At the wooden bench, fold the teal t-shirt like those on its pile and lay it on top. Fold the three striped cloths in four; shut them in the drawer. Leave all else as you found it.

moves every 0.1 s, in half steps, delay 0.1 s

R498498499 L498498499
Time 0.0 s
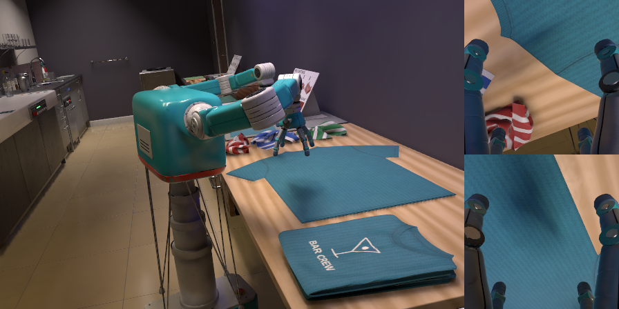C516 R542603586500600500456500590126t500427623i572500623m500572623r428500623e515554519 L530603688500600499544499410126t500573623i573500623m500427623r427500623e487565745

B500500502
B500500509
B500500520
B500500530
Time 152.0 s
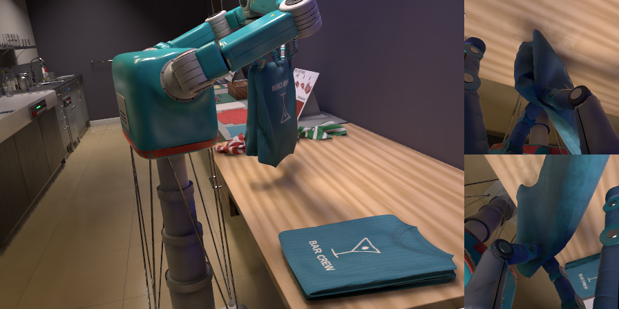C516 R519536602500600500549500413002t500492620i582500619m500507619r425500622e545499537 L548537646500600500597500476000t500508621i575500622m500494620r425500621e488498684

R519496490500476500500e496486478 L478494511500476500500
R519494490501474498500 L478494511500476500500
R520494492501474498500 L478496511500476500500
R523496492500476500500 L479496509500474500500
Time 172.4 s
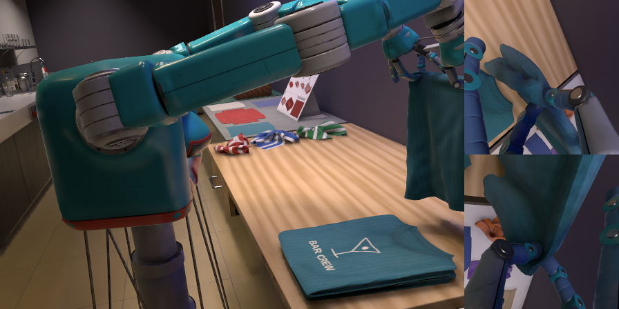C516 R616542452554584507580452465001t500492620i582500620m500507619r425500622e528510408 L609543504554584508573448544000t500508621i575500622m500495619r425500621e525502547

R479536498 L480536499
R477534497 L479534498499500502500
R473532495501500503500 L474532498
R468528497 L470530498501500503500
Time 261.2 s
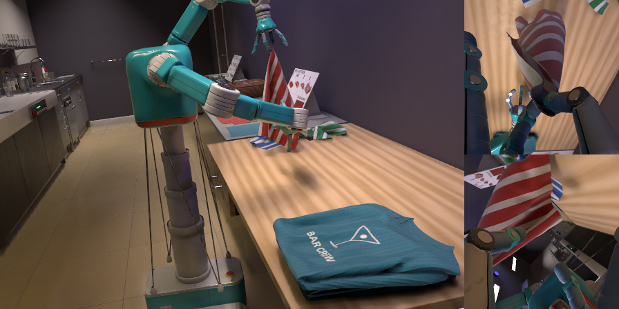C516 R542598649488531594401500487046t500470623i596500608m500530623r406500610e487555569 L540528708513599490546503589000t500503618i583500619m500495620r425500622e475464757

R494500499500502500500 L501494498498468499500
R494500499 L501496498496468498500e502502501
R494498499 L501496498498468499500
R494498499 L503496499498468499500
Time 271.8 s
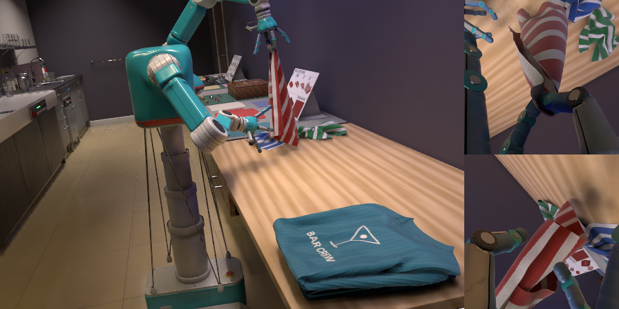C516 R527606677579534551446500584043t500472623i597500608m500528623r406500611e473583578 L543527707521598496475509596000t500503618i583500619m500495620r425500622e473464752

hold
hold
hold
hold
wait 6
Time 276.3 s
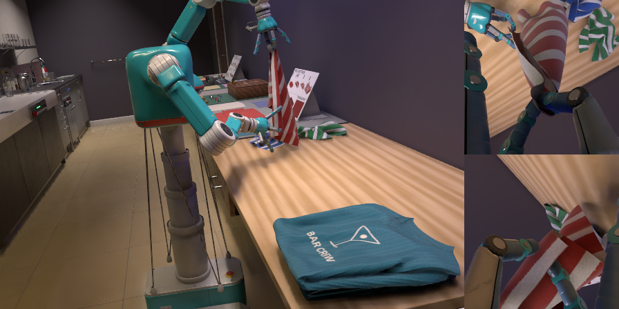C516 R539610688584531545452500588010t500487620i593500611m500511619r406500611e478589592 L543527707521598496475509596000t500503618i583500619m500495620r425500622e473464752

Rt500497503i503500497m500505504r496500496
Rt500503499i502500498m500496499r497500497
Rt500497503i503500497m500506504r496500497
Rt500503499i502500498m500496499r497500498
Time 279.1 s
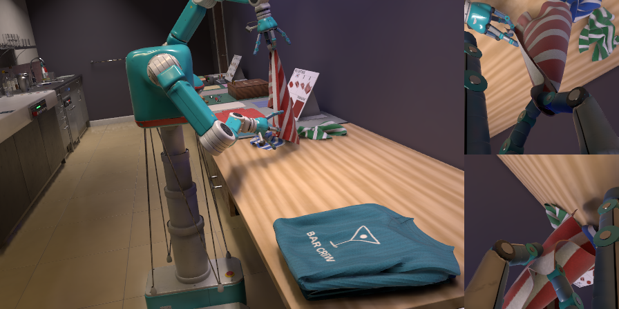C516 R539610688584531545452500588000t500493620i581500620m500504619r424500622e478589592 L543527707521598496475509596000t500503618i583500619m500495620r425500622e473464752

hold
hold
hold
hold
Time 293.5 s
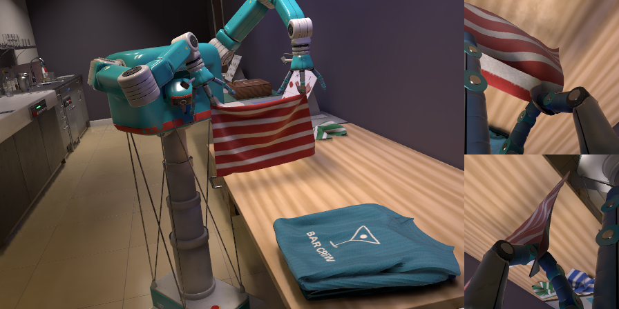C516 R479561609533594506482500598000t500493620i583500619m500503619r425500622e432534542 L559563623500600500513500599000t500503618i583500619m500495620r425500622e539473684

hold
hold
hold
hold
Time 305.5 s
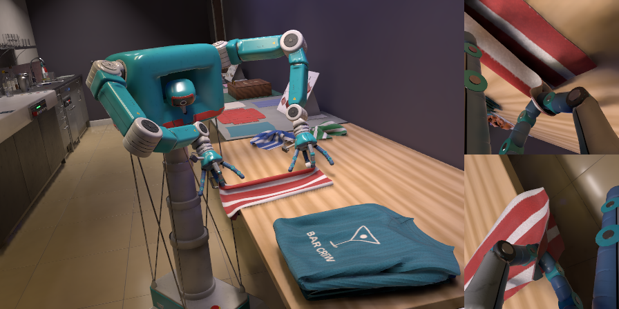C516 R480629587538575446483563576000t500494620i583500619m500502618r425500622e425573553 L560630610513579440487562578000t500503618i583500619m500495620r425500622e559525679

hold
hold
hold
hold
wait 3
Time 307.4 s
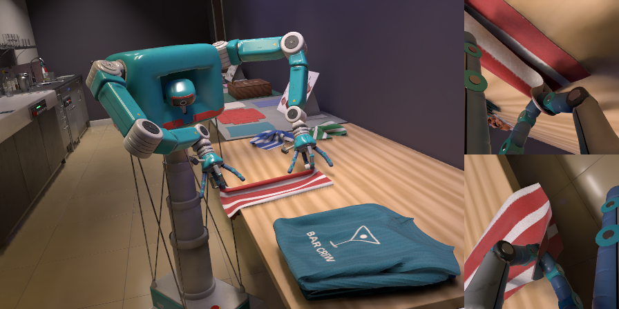C516 R480632587538575446483563576000t500494620i583500619m500502618r425500622e425575555 L560633612513579440487561578000t500503618i583500619m500495620r425500622e560527680

L498502504
R499500502
hold
hold
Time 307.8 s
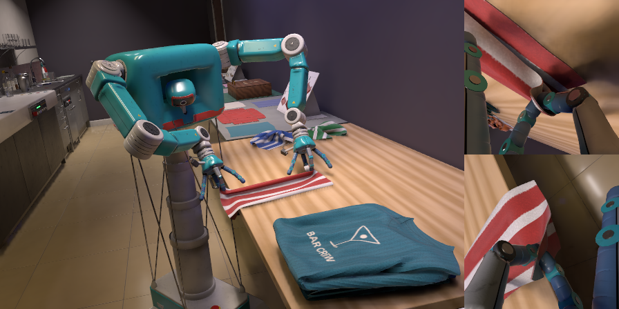C516 R480634588538575446483563576000t500494620i583500619m500502618r425500622e425575555 L559634613513579440487562578000t500503618i583500619m500495620r425500622e560528681

Rt500521483i502500498 Lr499500500
Rt500516488i504500498m500479481r496500498 Lt500488490i504500497m500524478r495500498
Rt500500497i510500493m500498496r488500494 Lt500503500i506500496m500505494r490500495
Rt500485503i509500493m500517504r483500490 Lt500518505i511500492m500486502r485500491
Rt500482504i511500491m500522505r485500490 Lt500521505m500481503r485500490
Rt500483504m500523505r491500493 Lt500520505i506500495m500480504r487500491
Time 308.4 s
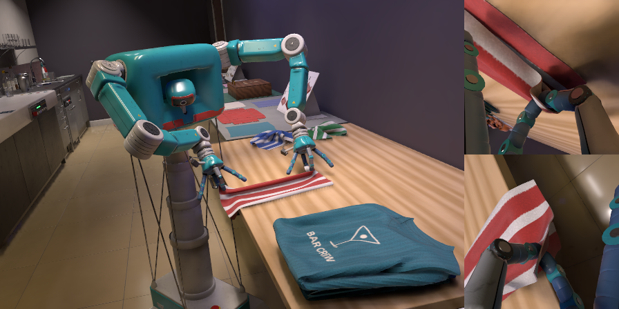C516 R480634588538575446482563576001t500490620i589500614m500505618r414500617e425575555 L559634613513579440487562578002t500508619i587500616m500493619r416500618e560528681

Rt500493501i507500494m500512502 Lt500508501i503500497m500489502r493500495
Ri503500497m500504501r497500497 Li504500496m500496501r496500497
Rt500501500i503500497 Lt500498500
Rm500499500r498500498 Lm500501500
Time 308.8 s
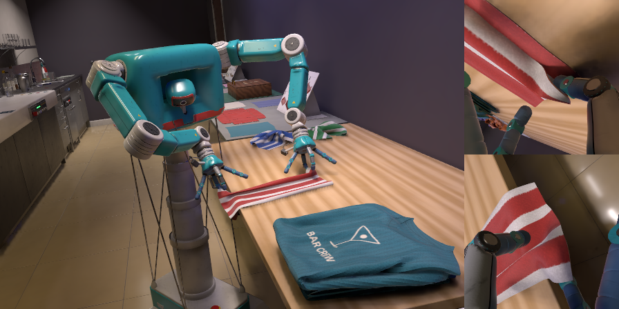C516 R480634588538575446482563576036t500475623i595500610m500525623r405500610e425575555 L559634613513579440486562578036t500525623i593500611m500475623r404500609e560528681

Rr497500497
hold
hold
R496494512 L494496511
R492492523 L493496521
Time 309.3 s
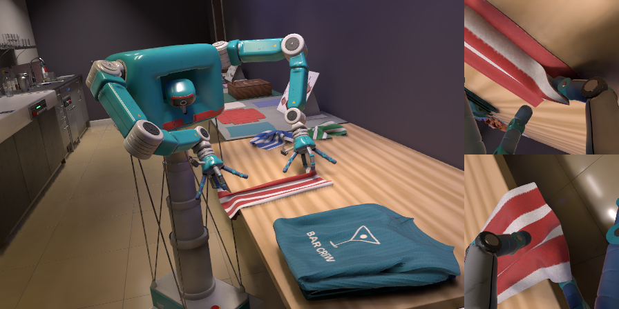C516 R480634588538575446483563576035t500476623i594500611m500524623r406500611e425575555 L559634613513579440486562578034t500524623i596500608m500476623r404500608e560528681

R488490536 L491494534
R487488543500498500500t500499500m500501500 L489490542500502500500e513498543
R486484535502498496500 L489486546504506497500e513494548
R483482523506496494500t500498500m500502500e499502506 L491484547508512493500t500501500m500499500e509484539
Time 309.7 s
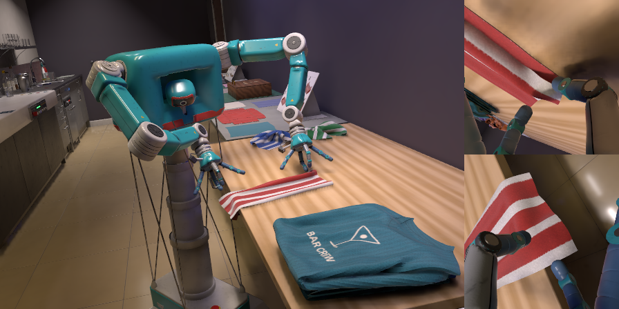C516 R478632595538575446482563576035t500476623i594500611m500524623r406500611e427578559 L557633621513579440487561578034t500524623i596500608m500476623r404500608e562528687

R482482513510494489500e483494484 L493480544510518489500e504472522
R483484507512492486500t500498500m500502500 L494478542514522487500t500502500e500460509
R483482502513490484500 L495472540516524486500t500501500m500499500e496452503
R481482501510490485500t500498500m500502500 L497468539517524484500t500501500m500499500e495448502
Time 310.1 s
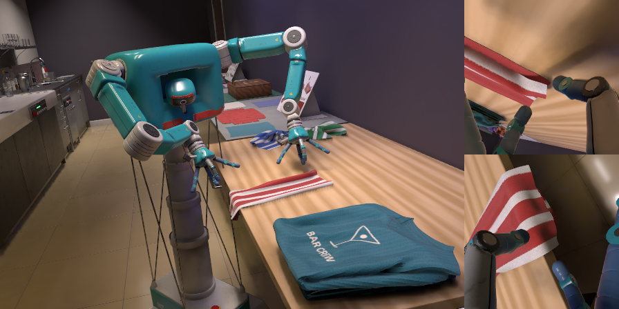C516 R474628598547575454483559579039t500474623i594500611m500526623r406500611e424577556 L556629631512583446504554584037t500525623i596500608m500475623r404500608e563522692

R479482500510492485500 L500464538517524484500m500499500e491446500
R479480500513492484500t500498500m500502500 L502460535516524486500t500501500m500499500e488442498
R479482498512492486500 L502462530515522488500m500499500e487448500
R479484498509492487500 L503462524513520489500e490458511
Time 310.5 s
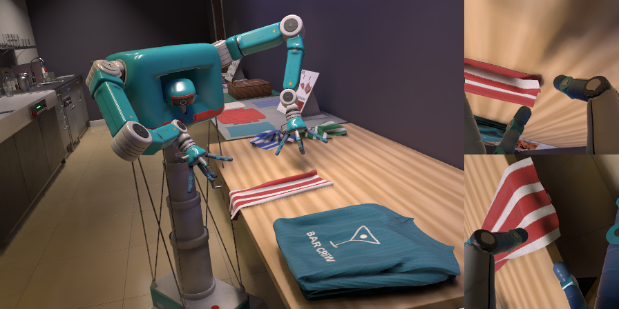C516 R470625598559573465484553583043t500472623i594500611m500528623r406500611e418574550 L556622639512588455525541588038t500526623i596500608m500474623r404500608e561510693

R485486499507494490500 L504470518511514492500e495472518
R490490502506496494500 L502478513507510495500e497484514
R494494499 Le499492506
L499496502501502498500
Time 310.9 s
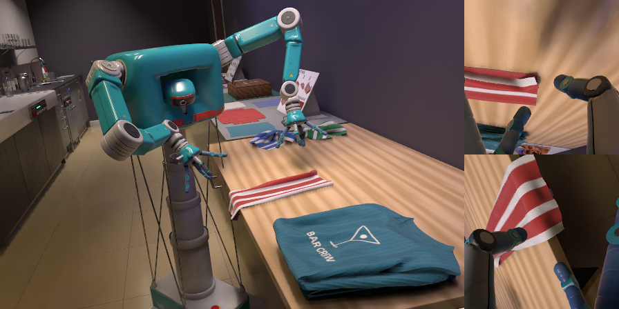C516 R467623598564571471484550585044t500471623i594500611m500529623r406500611e412572546 L557616642513591460536534587039t500526623i596500608m500474623r404500608e560503696

R500498500
hold
hold
hold
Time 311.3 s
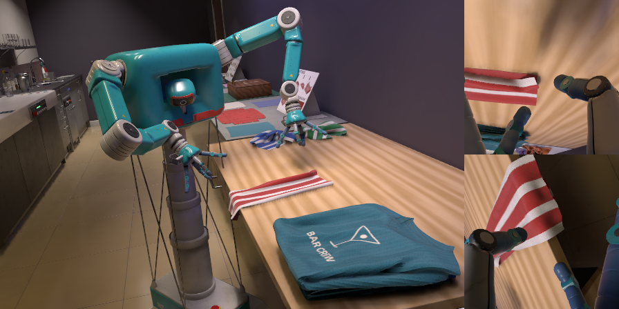C516 R467623598564571471484550585044t500471623i594500611m500529623r406500611e412572545 L557616642513591460536533587039t500526623i596500608m500474623r404500608e560503696

hold
hold
hold
R497498494496494498500t500499500m500501500
R495500488493488496500t500498500m500502500
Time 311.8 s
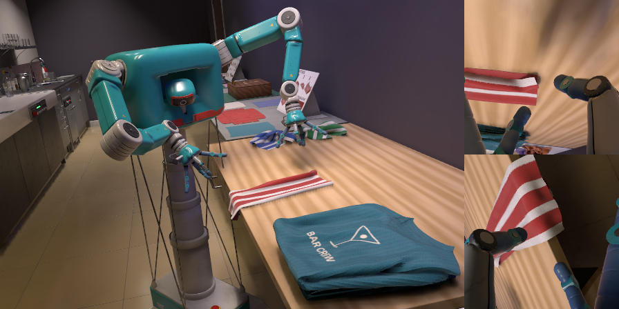C516 R467623598565571471483550585044t500471623i594500611m500529623r406500611e412572545 L557616642513591460536533587039t500526623i596500608m500474623r404500608e560503696

R492504480488482493500
R492506477487476491500t500498500m500503500
R492506473485474490500t500498500
R493508471484472492500t500497500m500503500
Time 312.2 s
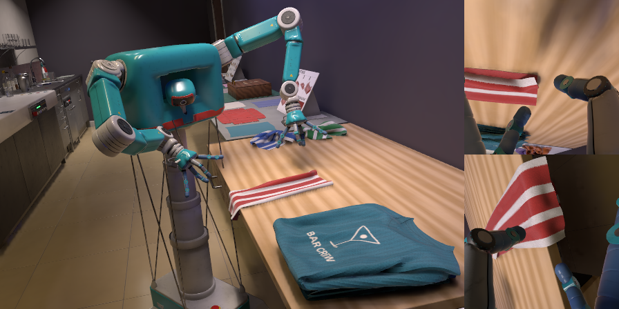C516 R466624594571565474476557578048t500469623i594500611m500531623r406500611e408567542 L557616642513591460536533587039t500526623i596500608m500474623r404500608e560503696

R494510472482472491500
R493510474483472489500t500498500m500502500
R495510475485472490500m500502500
R497512476484472492500t500498500m500503500
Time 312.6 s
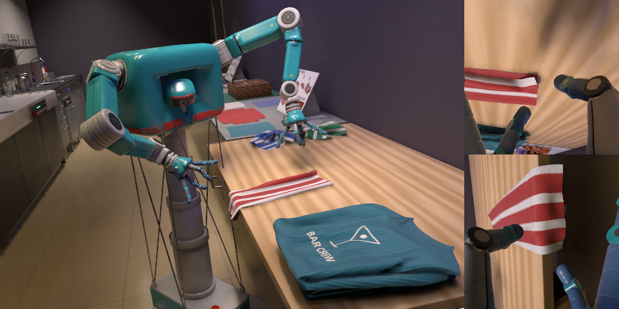C516 R465626587581556484464570562054t500466623i594500611m500534623r406500611e402561537 L557616642513591460536533587039t500526623i596500608m500474623r404500608e560503696

R499512477482472491500i503500497m500502500
R499512477483472489500t500497500m500502500
R500514478484474487500
R502514479483476484500t500498500m500502500e469506499
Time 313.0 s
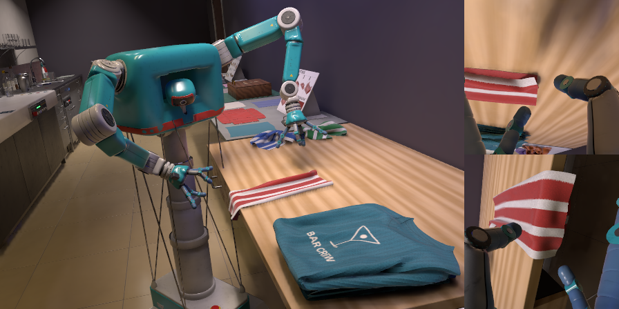C516 R465629582588548495459580544059t500464624i594500611m500536623r406500611e398556535 L557616642513591460536533587039t500526623i596500608m500474623r404500608e560503696

R502516479485480481500
R502518479485480476500t500498500m500502500
R503520481485480476500
R505520482485480476500t500498500m500502500
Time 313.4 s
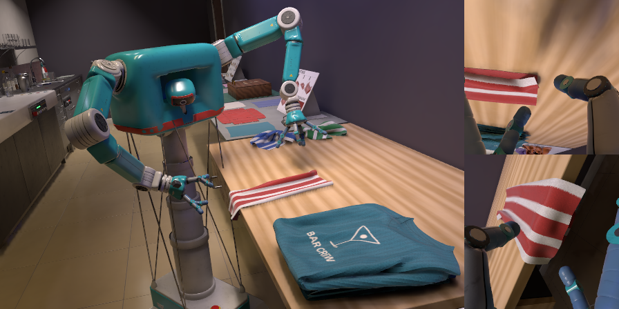C516 R466633577594534505466590528062t500462623i594500611m500538623r406500611e393559535 L557616642513591460536533587039t500526623i596500608m500474623r404500608e560503696

R507520483485480476500e496530512
R507522483484480475500t500498500m500502500e494534515
R507524483484480475500m500502500e504536518
R508524484484482478500m500502500
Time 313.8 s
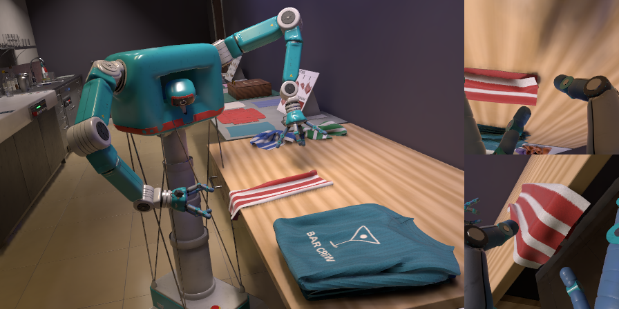C516 R468638573597518516480597512066t500460623i594500611m500539623r406500611e392565537 L557616642513591460536533587039t500526623i596500608m500474623r404500608e560503696

R509524487486482479500t500499500
R508522489487484482500
R506516492491488486500
R503510495494492490500
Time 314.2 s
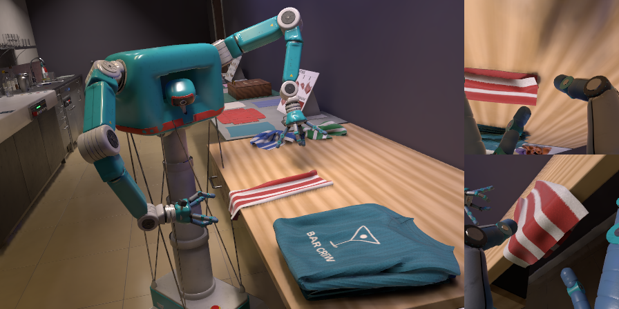C516 R470644570596506528494600501068t500459623i594500611m500541623r406500611e396572542 L557616642513591460536533587039t500526623i596500608m500474623r404500608e560503696

hold
hold
hold
L497496501
R500496500
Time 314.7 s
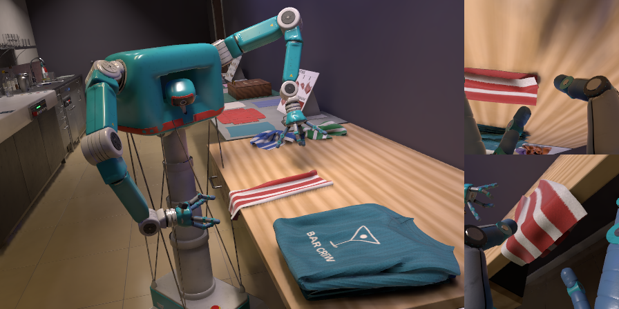C516 R471645570595503530497600499068t500459623i594500611m500541623r406500611e397574544 L557616642513591460536533587039t500526623i596500608m500474623r404500608e560503696

Re500500491 L500496500e499504511
Re498502487 L500496500e498508517
R499496502e495504484 Le495508518
Re493504483 Le495508518
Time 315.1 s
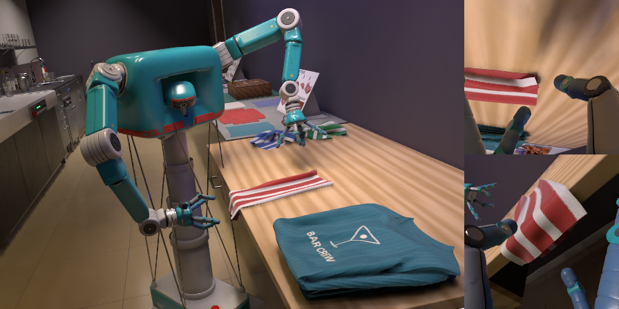C516 R471645570595504530496600499068t500459623i594500611m500541623r406500611e397575542 L557616642513591460536533587039t500526623i596500608m500474623r404500608e559504697

R500496500e491506482 Le494510520
Re491506482 Le494512524
Re491506482 Le493514526
Re493508483 Le492516528
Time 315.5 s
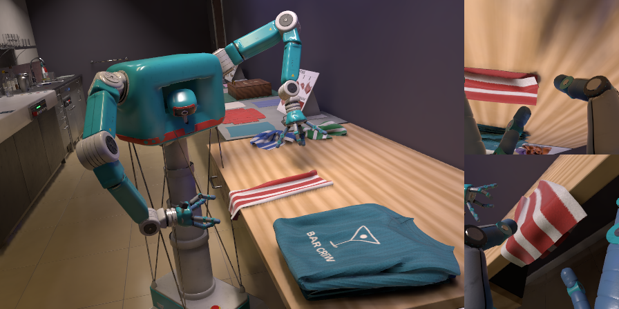C516 R471644570595504530496600499068t500459623i594500611m500541623r406500611e396576538 L557616642513591460536533587039t500526623i596500608m500474623r404500608e558506702

Re491508482 L498496499e491518529
R500496500e491510484 Le490520528
Re491510484 Le490520528
Re491510486 Le490520527
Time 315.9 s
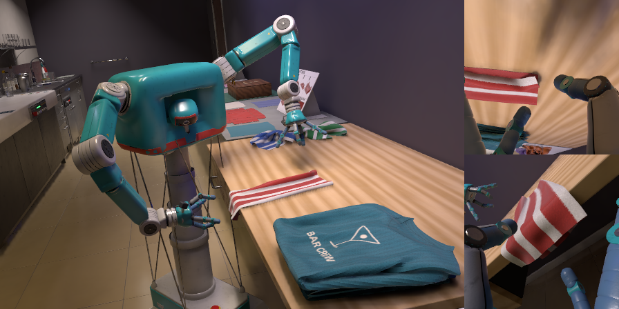C516 R471644570595504530496600499068t500459623i594500611m500541623r406500611e394578534 L557616642513591460536533587039t500526623i596500608m500474623r404500608e556510708

Re492508489 Le492520523
R500498500e493508492 L499498502498500499500e494518520
Re495508493 Le494516515
Re494508494 Le495514513
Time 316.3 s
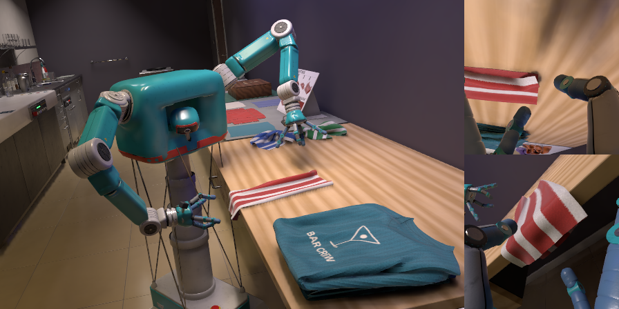C516 R471644570595504530496600499068t500459623i594500611m500541623r406500611e392579532 L557616642514591460536533587039t500526623i596500608m500474623r404500608e554514713

L498498499
Re499504497 Le498508504
hold
R499500502
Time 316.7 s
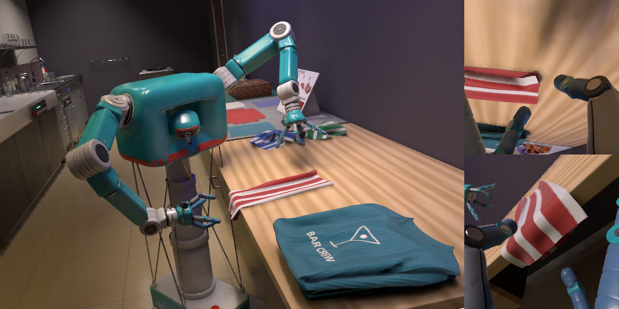C516 R471645570595504530497600499068t500459623i594500611m500541623r406500611e391580531 L557616642514591460536533587039t500526623i596500608m500474623r404500608e553516715

L499498502
hold
hold
R499504502501500494500t500498500m500502500
R500510504502502488500t500496500m500504500
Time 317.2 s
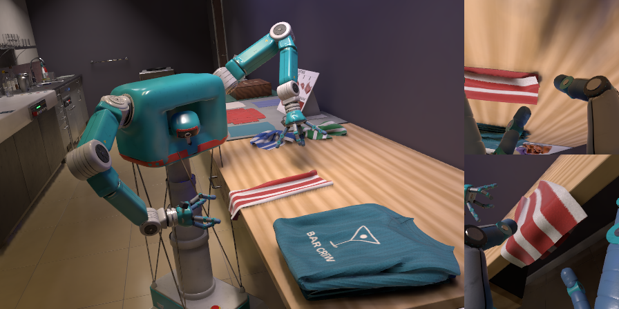C516 R471645570595504530497600499068t500459623i594500611m500541623r406500611e391580531 L557616642514591460536533587039t500526623i596500608m500474623r404500608e553516715

R503516506506502480500
R507518508508502477500t500497500m500504500
R511518510507504474500t500497500m500503500
R515516510508504472500t500496500m500504500
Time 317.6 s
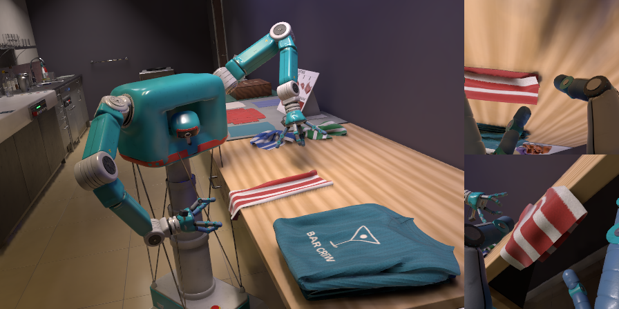C516 R472648571595487528512599504076t500455623i594500611m500545623r406500610e393590534 L557616642514591460536533587039t500526623i596500608m500474623r404500608e553516715

R519514510508504472500
R522512509507504474500m500503500r497500497
R528508510506504476500t500499500
R536506510505504478500t500499500m500502500
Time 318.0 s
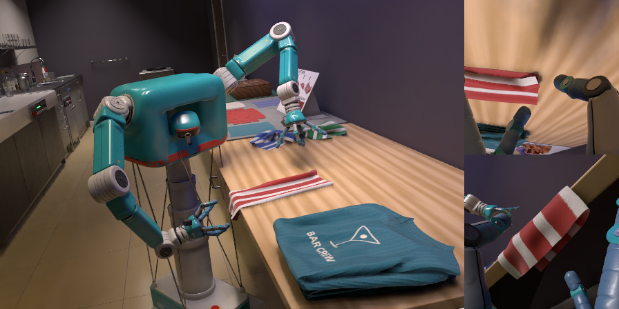C516 R477651573591467525532594509083t500451623i594500611m500548623r406500610e397603541 L557616642514591460536533587039t500526623i596500608m500474623r404500608e553516715

R536504510505504482500
R532502508503504486500
R524500506503502490500
R516498504501502494500
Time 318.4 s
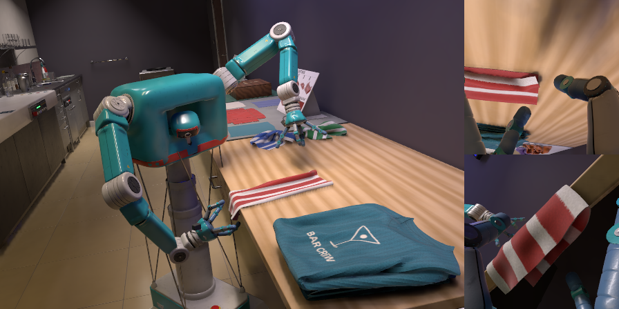C516 R484652575586454521544589511085t500451623i594500611m500549623r406500610e404612549 L557616642514591460536533587039t500526623i596500608m500474623r404500608e553516715

R508498502
R502498501
hold
hold
R499494502t500501500i502500498m500499500r498500498
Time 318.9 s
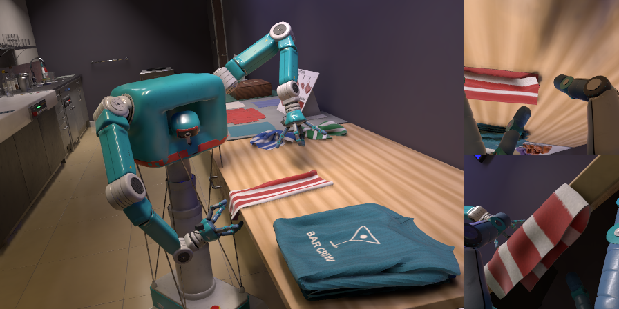C516 R486652575586453520546588511085t500451623i594500611m500549623r406500610e406614551 L557616642514591460536533587039t500526623i596500608m500474623r404500608e553516715

R497490501t500508499i501500499m500488499r499500499
R498488499t500503500i502500498m500497500r498500498
R500488500t500507500i503500497m500493500
R502488501t500510500m500495500
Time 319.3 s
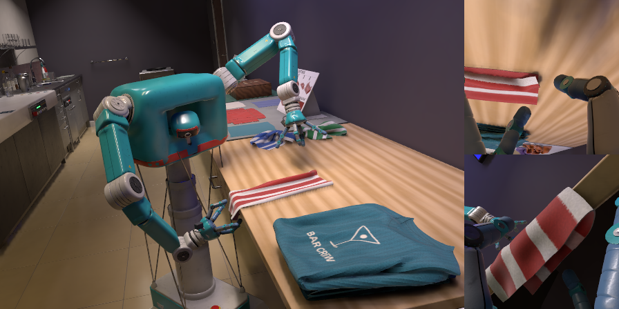C516 R486650575586453520546588511075t500455623i593500611m500544623r407500611e405613550 L557616642514591460536533587039t500526623i596500608m500474623r404500608e553516715

R499488502t500511500m500491500
R497488501t500511500m500488500
R496490500t500507499i502500498m500488498r498500498
R494492499t500503500i503500497m500498500r497500497
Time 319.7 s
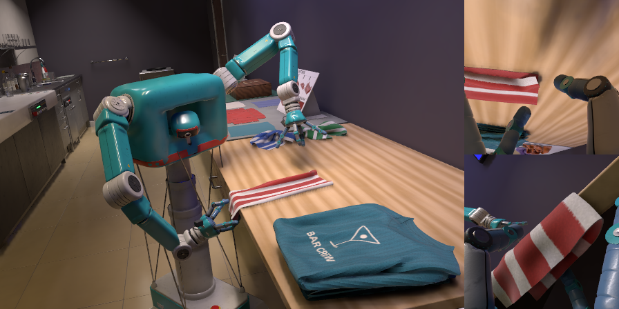C516 R486648575586453520546588511052t500468623i593500611m500534623r407500611e405612549 L557616642514591460536533587039t500526623i596500608m500474623r404500608e553516715

R491494500t500508500m500493500
R488494501t500503500m500497500e500494496
R487494500t500510497i502500498m500484495r499500499
R489496499t500505500i504500497m500495500r497500497
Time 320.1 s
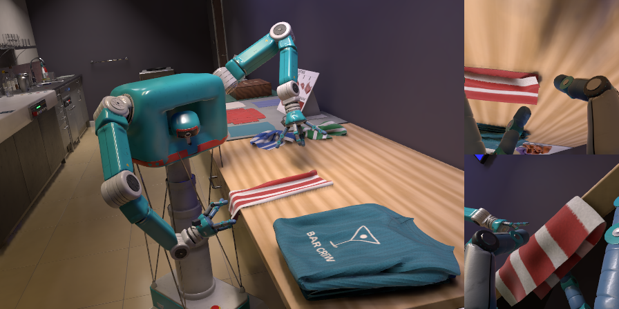C516 R484647575586453520546588511040t500474623i592500612m500527623r407500611e404610547 L557616642514591460536533587039t500526623i596500608m500474623r404500608e553516715

R489498499t500507501m500491501
R491498500t500508502m500493503
R492498498t500502499m500497499
R494496499t500514493i500500499m500481490r498500498
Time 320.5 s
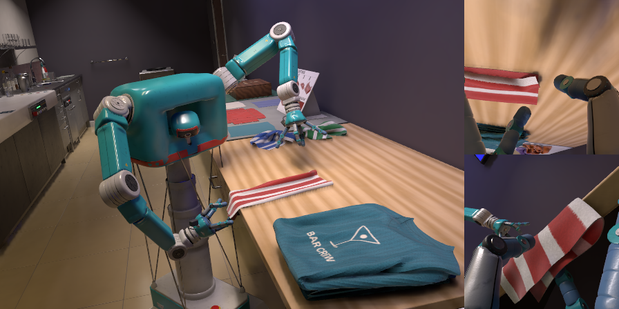C516 R482647575586453520546588511021t500483623i594500610m500517624r408500612e403610547 L557616642514591460536533587039t500526623i596500608m500474623r404500608e553516715

R496496500t500505500i502500498m500495500r496500496
R497498501t500501502m500500502
R497498501t500498503m500504504
Rt500503501m500499502
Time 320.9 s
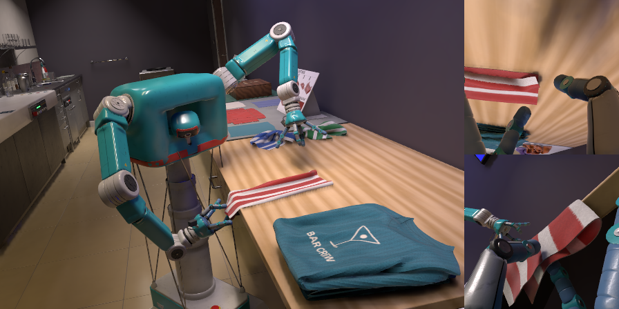C516 R481647574586453520546588511010t500488623i594500611m500511622r408500612e402610546 L557616642514591460536533587039t500526623i596500608m500474623r404500608e553516715

R497498501m500497501
Rt500505500m500496500
Rt500505500m500494500
Rt500505500
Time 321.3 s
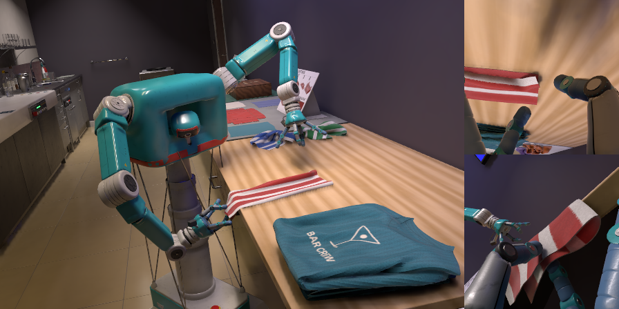C516 R481647574586453520546588511003t500493623i594500610m500509623r408500612e402610546 L557616642514591460536533587039t500526623i596500608m500474623r404500608e553516715

Rt500505500m500494500
Rt500507499m500492501
R499496502t500508499m500490500
Rt500511494i501500499m500482491r497500497
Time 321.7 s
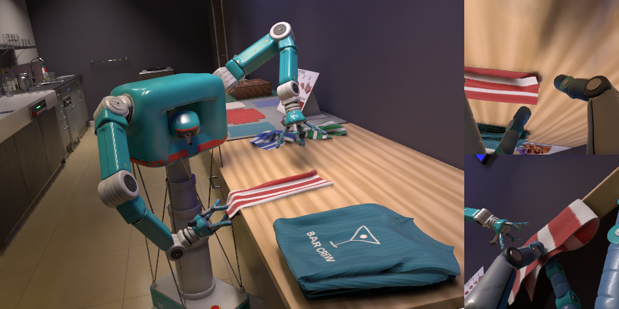C516 R481647574586453520546588511000t500495625i594500610m500509628r408500612e402610546 L557616642514591460536533587039t500526623i596500608m500474623r404500608e553516715

Rt500523484i499500501m500462475r499500499
Rt500533472i497500503m500449455r502500501
Rt500534470i495500504m500448451r504500503
Ri494500505m500448451r504500503
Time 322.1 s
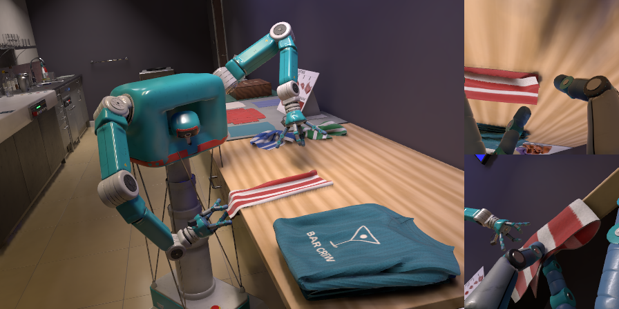C516 R481647574586453520546588511000t500495625i592500612m500507628r411500614e402610546 L557616642514591460536533587039t500526623i596500608m500474623r404500608e553516715

Ri495500504r502500502
Ri496500503
Ri497500502r501500500
hold
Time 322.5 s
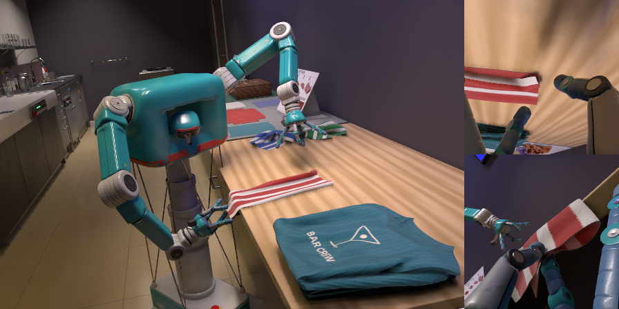C516 R481647574586453520546588511000t500495625i587500616m500506628r415500617e402609546 L557616642514591460536533587039t500526623i596500608m500474623r404500608e553516715

Rr502500501
Ri499500501r505500503
R500496500501500503500i498500501r506500503
R500490500498500508500r504500502
R500484500497498514500i499500500r503500501
